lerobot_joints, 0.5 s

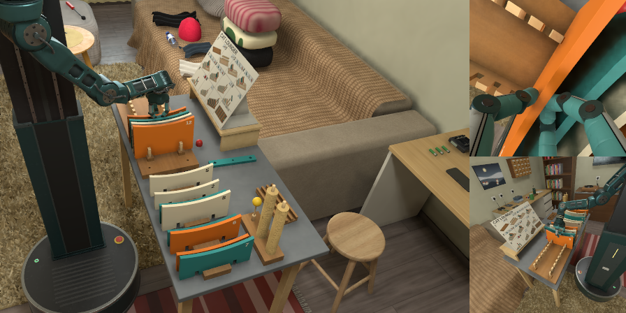R joints -113 30 56 40 -72 104, -178 427 919, -3 1 -100, 100 1 -3, 3, tips 0 -20 152, 4 2 150, -4 2 151. Torso joints 838. Base. Camera 1243 49 2014, -66 36 -66, 39 91 11
{"j1.pos": -112.7, "j2.pos": 30.4, "j3.pos": 55.6, "j4.pos": 40.2, "j5.pos": -72.2, "j6.pos": 103.8, "grip.pos": 2, "thumb_x.pos": 0.0, "thumb_y.pos": -20.5, "thumb_z.pos": 152.5, "index_x.pos": 3.5, "index_y.pos": 2.0, "index_z.pos": 149.6, "middle_x.pos": -3.7, "middle_y.pos": 2.1, "middle_z.pos": 150.7, "t1.pos": 838.2, "forward.pos": 0.0, "left.pos": 0.0, "turn_left.pos": 0.0}

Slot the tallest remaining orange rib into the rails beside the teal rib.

{"j1.pos": -112.7, "j2.pos": 30.5, "j3.pos": 54.8, "j4.pos": 40.3, "j5.pos": -71.5, "j6.pos": 103.3, "grip.pos": 2, "thumb_x.pos": 0.0, "thumb_y.pos": -8.5, "thumb_z.pos": 147.5, "index_x.pos": -7.5, "index_y.pos": -4.0, "index_z.pos": 142.6, "middle_x.pos": 8.4, "middle_y.pos": -4.9, "middle_z.pos": 142.7, "t1.pos": 838.3, "forward.pos": 0.0, "left.pos": 0.0, "turn_left.pos": 0.0}
